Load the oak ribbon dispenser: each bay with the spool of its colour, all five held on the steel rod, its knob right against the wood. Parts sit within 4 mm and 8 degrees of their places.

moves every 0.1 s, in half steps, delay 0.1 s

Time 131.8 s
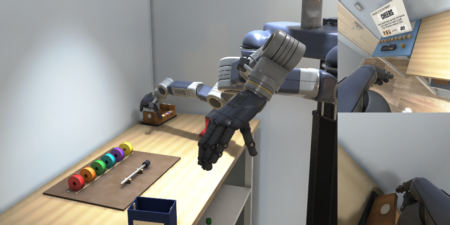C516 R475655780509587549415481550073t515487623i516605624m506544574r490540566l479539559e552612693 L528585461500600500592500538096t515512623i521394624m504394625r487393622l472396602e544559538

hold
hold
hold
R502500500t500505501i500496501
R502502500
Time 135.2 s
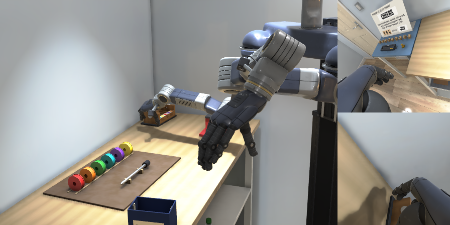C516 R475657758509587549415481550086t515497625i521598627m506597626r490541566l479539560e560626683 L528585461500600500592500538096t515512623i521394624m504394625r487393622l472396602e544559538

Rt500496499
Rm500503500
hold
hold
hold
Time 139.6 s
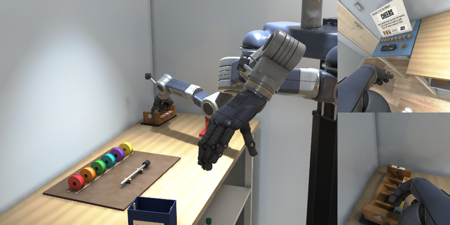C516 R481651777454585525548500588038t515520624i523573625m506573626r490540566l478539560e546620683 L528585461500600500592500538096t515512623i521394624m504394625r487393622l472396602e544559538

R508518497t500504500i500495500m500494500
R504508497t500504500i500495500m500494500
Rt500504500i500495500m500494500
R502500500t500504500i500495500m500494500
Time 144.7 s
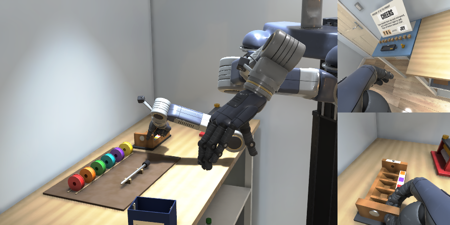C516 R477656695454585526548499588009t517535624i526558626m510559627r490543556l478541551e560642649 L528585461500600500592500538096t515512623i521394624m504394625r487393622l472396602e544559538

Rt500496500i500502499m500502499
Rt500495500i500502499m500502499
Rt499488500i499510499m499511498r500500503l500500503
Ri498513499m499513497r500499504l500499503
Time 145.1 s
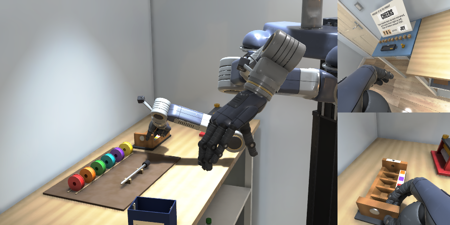C516 R477656694453585526548500588017t517531624i526563626m510564627r490543556l478541551e560642648 L528585461500600500592500538096t515512623i521394624m504394625r487393622l472396602e544559538

Rt499493500i497511499m497510498r500498507l501498506
Rt499497500i498503500m497502500l500499503
R502496502m498498501r500501503l500500503
R502486502r500500502l500500502
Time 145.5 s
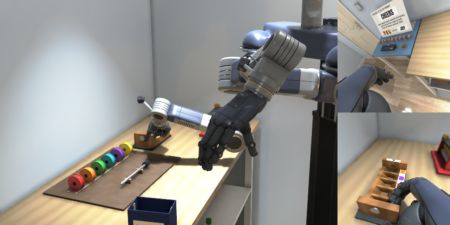C516 R477656693453585526548500588039t516522624i524575625m507575625r490541563l479540556e560642648 L528585461500600500592500538096t515512623i521394624m504394625r487393622l472396602e544559538

R502470500i500499500r500500502
R499454496r500499503
R497442494r500499501l500500501e473488520
R497442492r500499501
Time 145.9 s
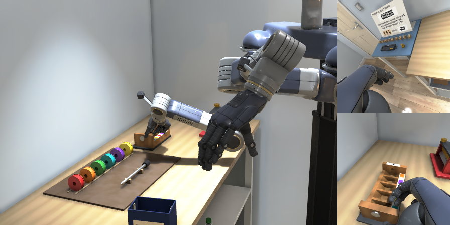C516 R477650693453585526548500588037t515521624i524573625m507573625r490541565l478540558e558642649 L528585461500600500592500538096t515512623i521394624m504394625r487393622l472396602e544559538

R497450492
R499470492l501499501
hold
hold
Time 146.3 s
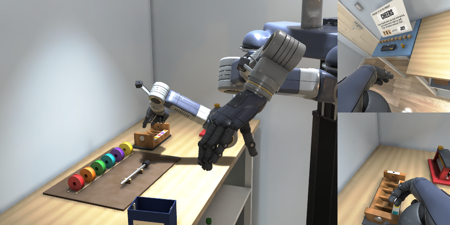C516 R476640692453585526548500588037t515521624i524573625m507573625r490540566l478540559e552639653 L528585461500600500592500538096t515512623i521394624m504394625r487393622l472396602e544559538

hold
hold
hold
R502500502
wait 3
Rt500499501i500501501m500499500
Rt499492502i498509502m499490494
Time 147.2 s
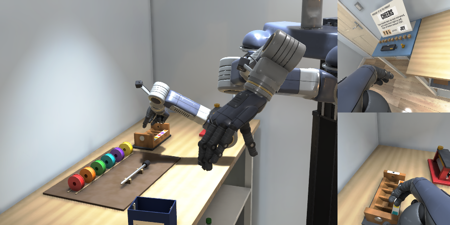C516 R476640692453585526548500588037t515521624i524573625m507573625r490540566l479539560e552639652 L528585461500600500592500538096t515512623i521394624m504394625r487393622l472396602e544559538

Rt499481502i496521502m498478479
Rt500475500i495527499m499473461
Rt501475497i495521497m501482457
Ri495512496m501493472
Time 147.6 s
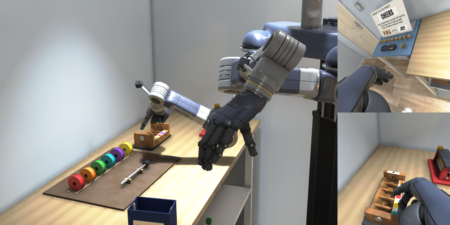C516 R476640692453585526548500588058t515499626i519598627m505546595r490540566l479539560e552639652 L528585461500600500592500538096t515512623i521394624m504394625r487393622l472396602e544559538

Rt500492498m501498490
Rm500500496
Rm500500498
R494498489502498498500t500509501i500493500
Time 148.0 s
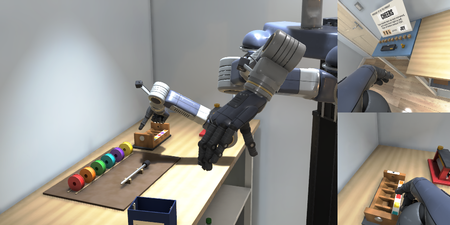C516 R476640692453585526548500588070t515488623i515601625m506543575r490540566l479539560e552639652 L528585461500600500592500538096t515512623i521394624m504394625r487393622l472396602e544559538

R482498470501490496500t500511501i500490500
R469498452503482493500t500507502i500495501
R461498439503474492500t500516501i500489501m500500498r500501498l500501498
R458498435503468490500t500504500i499500500m500500499r500501500l500501500
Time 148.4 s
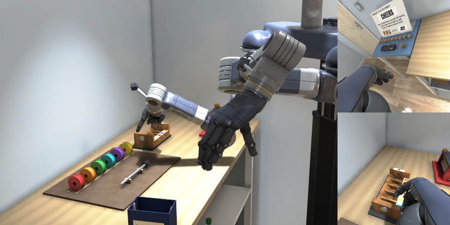C516 R470640684454586523539496592057t515497625i515594626m506543575r490540566l479539560e550638652 L528585461500600500592500538096t515512623i521394624m504394625r487393622l472396602e544559538

R459498439504466487500t500511500i500488500m500500498r500501499l500500499
R462498445504466487500t500519499i501479498m500500497r500500497l500500498
R464498449504466487500t500500499i500501500m500500501r500500501l500499501
R467498450502466488500t500492499i500510499e480488505
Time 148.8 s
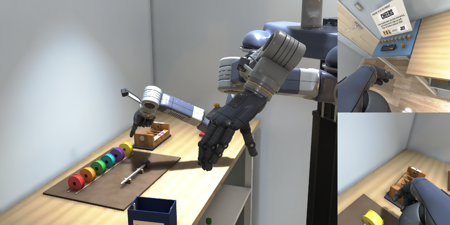C516 R461640670459590514514491599030t515515625i516575626m506544572r490541564l479539558e546637651 L528585461500600500592500538096t515512623i521394624m504394625r487393622l472396602e544559538

R467498452502466488500r500500502l500500502e481488507
R467498454505466489500i500506499e480488503
R469498454505466489500t500498500
R469498454502466488500
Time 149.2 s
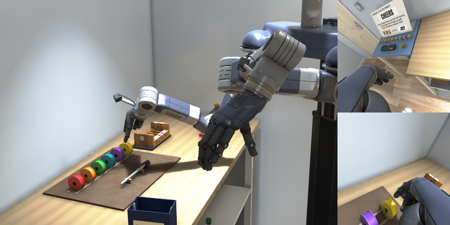C516 R454640659465593507487488598049t515503624i515591625m506544574r490540566l478539560e541634651 L528585461500600500592500538096t515512623i521394624m504394625r487393622l472396602e544559538

R469500454502466488500
R469498454505466489500
R469498456504466487500
R469498456502466488500
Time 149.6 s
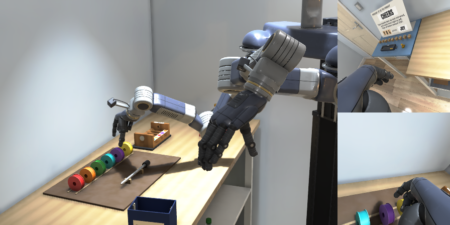C516 R447640649473596502460487591050t515502624i515591625m506544574r490540566l478539560e537631651 L528585461500600500592500538096t515512623i521394624m504394625r487393622l472396602e544559538

R469498452503466490500
R467498452505468489500
R467498450504468487500
R466498448502466488500
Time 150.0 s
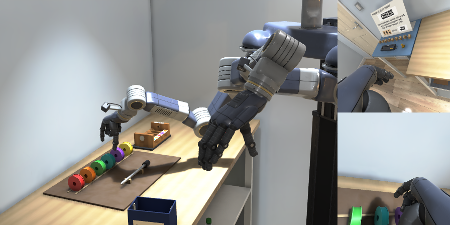C516 R439641638483599499438490577050t515502624i515591625m506544574r490540566l478539560e530627650 L528585461500600500592500538096t515512623i521394624m504394625r487393622l472396602e544559538

R464498447503466490500e465468493
R462498445505466489500
R459498439504466487500
R456504434503468490500
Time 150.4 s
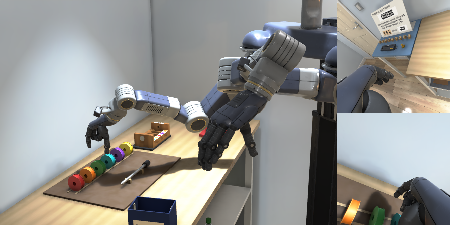C516 R431641626493600499419495558050t515502624i515591625m506544574r490540566l478539560e523620647 L528585461500600500592500538096t515512623i521394624m504394625r487393622l472396602e544559538

R456512432503472492500
R466524446501480494500
R482532470500490498500
R495528491
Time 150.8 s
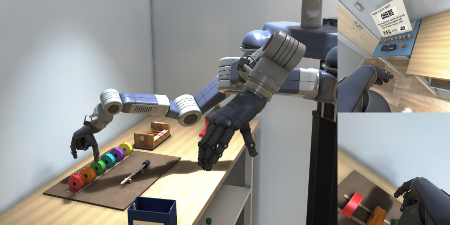C516 R423645613500600500409500542050t515502624i515591625m506544574r490540566l478539560e515611639 L528585461500600500592500538096t515512623i521394624m504394625r487393622l472396602e544559538

R502514500
hold
R502498500
R502498500
R504508501t500504500i500495500
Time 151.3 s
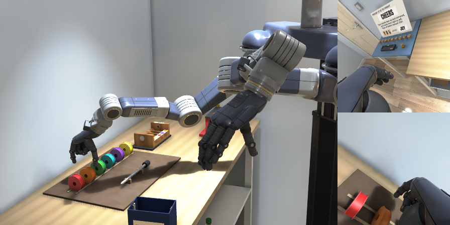C516 R422648612500600500409500542050t515502624i515591625m506544574r490540566l478539560e515612638 L528585461500600500592500538096t515512623i521394624m504394625r487393622l472396602e544559538

R508526503500502500500
R511538505t500504500i500495500
R508540503t500504500i500495500
R507532503t500504500i500495500
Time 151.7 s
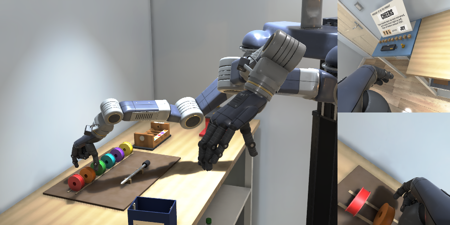C516 R423653612500600500409500542044t515506624i515586625m506544574r490540566l478539560e517614638 L528585461500600500592500538096t515512623i521394624m504394625r487393622l472396602e544559538

R504522499t500504500i500495500
R502512500t500504500i500495500
Rt500504500i500495500
Rt500504500i500495500
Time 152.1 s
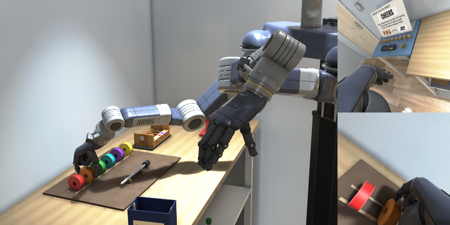C516 R423659613500600500409500542036t515510624i515580625m506544574r490540566l478539560e518616638 L528585461500600500592500538096t515512623i521394624m504394625r487393622l472396602e544559538

Rt500502500i500497500
Rt501508499i501491499m500500498r500500498l501500498
Rt501515498i502485497m500500497r500500497
Rt501517498i502483497m500500497l501500497
Rt501519498i502482497m500500497r500500497
R502488500i501482497m500500497r500500497l501500497
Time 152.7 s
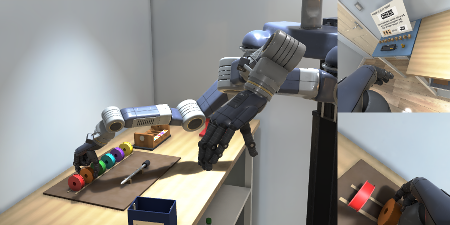C516 R423659613500600500409500542033t515512624i516577625m506544571r490540564l479539558e518616638 L528585461500600500592500538096t515512623i521394624m504394625r487393622l472396602e544559538

R502468500m500500497r500500497
R502444502m500500497r500500497l500500498
R505424505m500500497r500500497l500500498e483476509
R515420522e489482522
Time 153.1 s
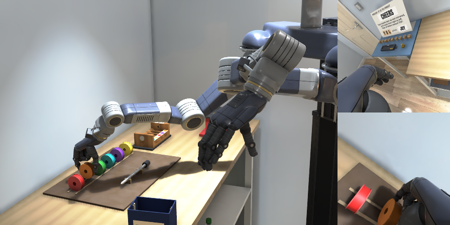C516 R423653613500600500409500542033t515513624i515577625m506544568r490540560l479539555e517615639 L528585461500600500592500538096t515512623i521394624m504394625r487393622l472396602e544559538

R530428550m500500497r500501498l500501498
R541452575
R547478590
R550496596m500501498r499501499l500501499
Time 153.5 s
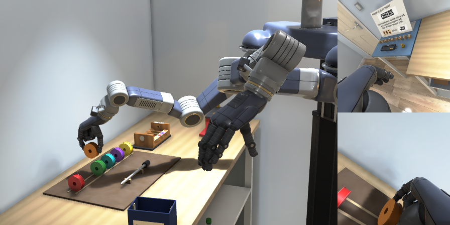C516 R429638623499600500409499542033t515513624i515577625m506544564r491541558l479540552e518615647 L528585461500600500592500538096t515512623i521394624m504394625r487393622l472396602e544559538

R552502595
R552502595
R552500595r500501499l500501499e545524544
R552498595
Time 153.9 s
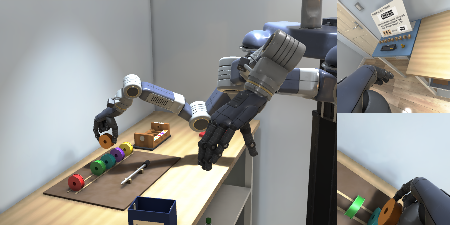C516 R439638644499600500409499542033t515513624i515577625m506545563r490542557l478541551e529623657 L528585461500600500592500538096t515512623i521394624m504394625r487393622l472396602e544559538

R552498595
R552498594
R552498595
R554498595
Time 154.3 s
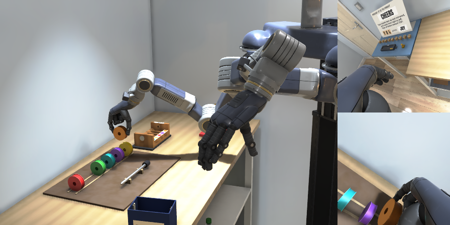C516 R450638666499600500409500542033t515513624i515577625m506545562r490542556l478542551e540629665 L528585461500600500592500538096t515512623i521394624m504394625r487393622l472396602e544559538

R552498595
R552498594e536504527
R552498594500498498500
R552498595
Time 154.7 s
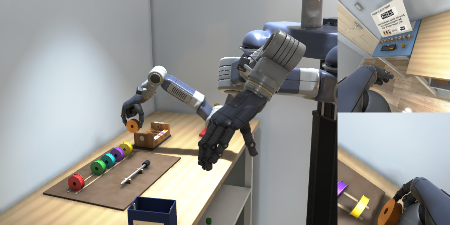C516 R461638687500600500409500542033t515513624i515577625m506545562r490542556l478542551e549631670 L528585461500600500592500538096t515512623i521394624m504394625r487393622l472396602e544559538

R552498595502500500500
R552498595
R552498594
R551498590t500518498r500501500
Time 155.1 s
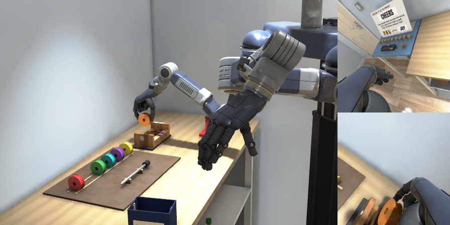C516 R472638709500600500409500542033t515513624i515577625m506545562r490542556l478542551e555630675 L528585461500600500592500538096t515512623i521394624m504394625r487393622l472396602e544559538

R549500584
R538504569
R527510547
R518510524
